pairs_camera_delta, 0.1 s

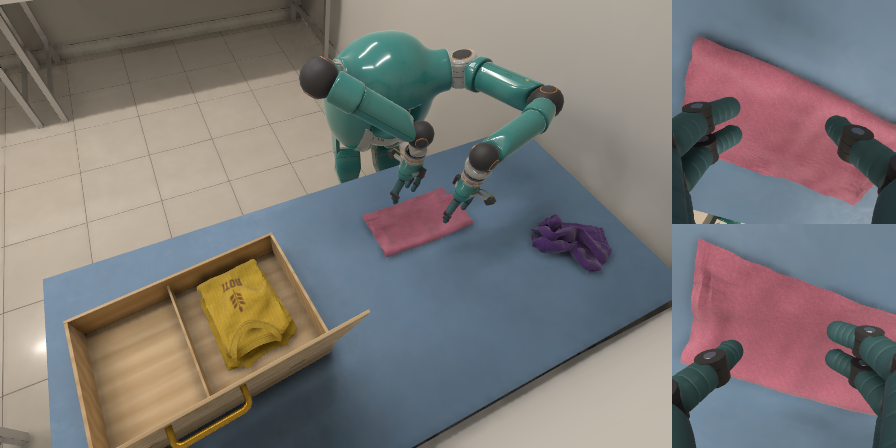R 209 -97 1196, -4 58 81, 67 -58 45, 61, tips 0 -39 145, 12 39 147, -12 39 147. L 356 -38 1164, -7 56 83, -69 58 -44, 62, tips 0 39 146, 12 -39 146, -12 -39 146. Base. Camera 1030, 5 -57 -82

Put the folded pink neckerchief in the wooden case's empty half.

R: position x=+14 y=+3 z=+13 rotation rx=-0.8 ry=+4.0 rz=+5.3 grip=-6 thumb thumb_x=+0 thumb_y=+2 thumb_z=+0 index index_x=+0 index_y=-2 index_z=+0 middle middle_x=+0 middle_y=-2 middle_z=+0 | L: position x=-17 y=+10 z=+7 rotation rx=+0.0 ry=+3.6 rz=+5.7 grip=-6 thumb thumb_x=+0 thumb_y=-3 thumb_z=+0 index index_x=+0 index_y=+3 index_z=+0 middle middle_x=+0 middle_y=+2 middle_z=+0 | base forward=+0 left=+0 turn_left=+0.0
